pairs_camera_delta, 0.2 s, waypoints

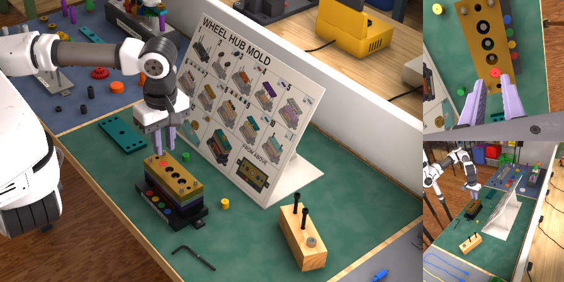R -103 12 1307, 0 77 64, -81 38 -45, 21. Base. Camera 1861, 0 -77 -64

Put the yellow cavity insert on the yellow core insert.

position x=+44 y=+4 z=-17 rotation rx=-0.4 ry=+2.7 rz=+2.6 grip=+15 | base forward=+0 left=+0 turn_left=+0.0
